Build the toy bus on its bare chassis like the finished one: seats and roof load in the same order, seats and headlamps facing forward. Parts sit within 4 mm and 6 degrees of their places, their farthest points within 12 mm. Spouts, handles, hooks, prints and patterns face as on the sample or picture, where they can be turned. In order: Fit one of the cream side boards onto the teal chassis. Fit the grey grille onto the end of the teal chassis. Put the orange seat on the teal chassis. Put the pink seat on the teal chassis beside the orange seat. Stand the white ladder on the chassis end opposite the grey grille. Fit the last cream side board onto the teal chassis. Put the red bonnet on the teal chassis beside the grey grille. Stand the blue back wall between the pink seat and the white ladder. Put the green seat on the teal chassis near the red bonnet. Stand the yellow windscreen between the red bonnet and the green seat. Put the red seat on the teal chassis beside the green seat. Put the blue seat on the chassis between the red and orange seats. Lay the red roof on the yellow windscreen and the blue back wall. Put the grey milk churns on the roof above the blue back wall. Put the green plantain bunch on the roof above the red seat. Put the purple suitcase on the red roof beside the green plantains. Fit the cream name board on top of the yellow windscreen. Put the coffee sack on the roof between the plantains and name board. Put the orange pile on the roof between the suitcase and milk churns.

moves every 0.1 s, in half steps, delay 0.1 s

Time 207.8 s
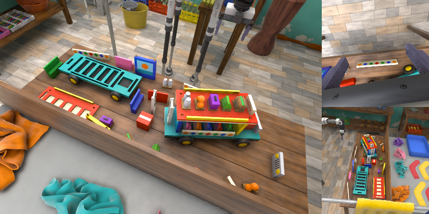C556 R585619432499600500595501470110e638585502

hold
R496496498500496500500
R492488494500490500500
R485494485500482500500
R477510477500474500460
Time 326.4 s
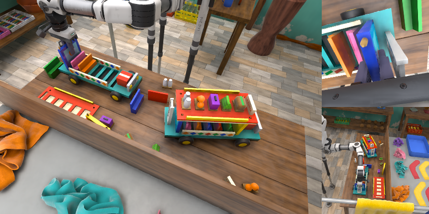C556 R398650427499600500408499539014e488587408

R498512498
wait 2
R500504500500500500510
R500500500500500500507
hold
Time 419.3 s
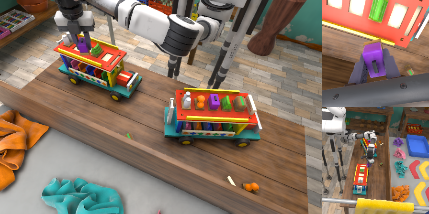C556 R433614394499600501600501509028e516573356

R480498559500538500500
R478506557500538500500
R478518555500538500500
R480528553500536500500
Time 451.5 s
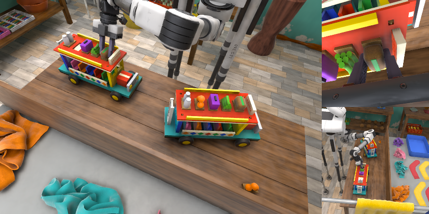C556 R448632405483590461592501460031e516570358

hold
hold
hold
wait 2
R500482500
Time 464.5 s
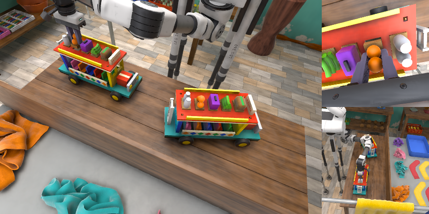C556 R415629421498600497408500539023e493574375

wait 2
R500500500
hold
R500504500
R500510500
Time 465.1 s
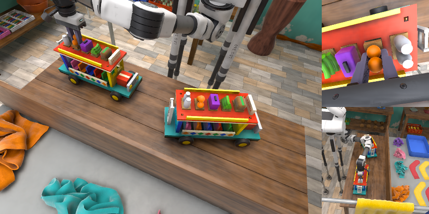C556 R415630421498600497408500540023e493575375

R500512500
R500510500
R500508500
R500508500
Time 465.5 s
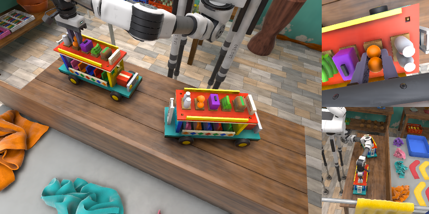C556 R415632421498600497408500540023e493575374

R502510500
R502512500
R502518500498500500500
R502522500
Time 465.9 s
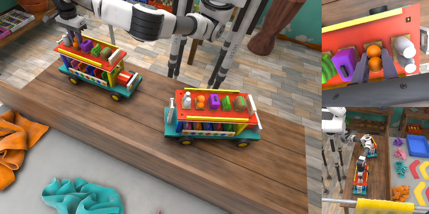C556 R415633421498600497408499539023e493576374

hold
R500500500500500500500
R500500502
hold
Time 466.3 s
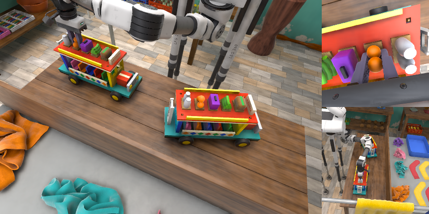C556 R415633421497600497408499539023e493576374

hold
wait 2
R502502502500500498510
R502500502500502498508
hold
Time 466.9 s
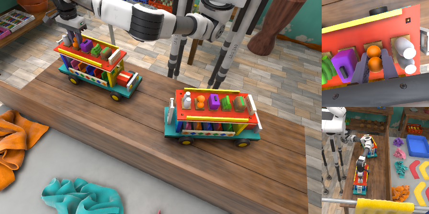C556 R415633421497600496408499539023e493576374

R502500502500500500500
hold
hold
hold
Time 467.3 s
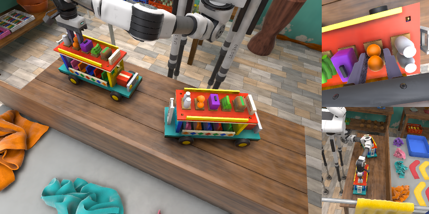C556 R415633421498600496408499540031e493576374

hold
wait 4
R500486498
R500466498
R502440498
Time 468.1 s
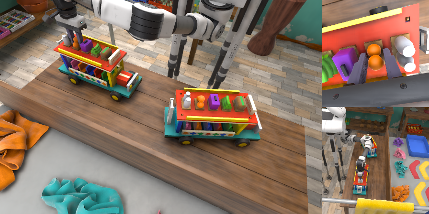C556 R415631421498600496408500540031e493575375

R500420500
R500408500
R500406500500500500540
R500418500500500500540
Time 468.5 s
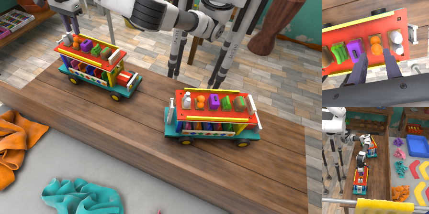C556 R415614421498600496408499540031e494569377

R500434500500500500540
R500454500500500500540
R500472500500500500540
R500488500500500500540
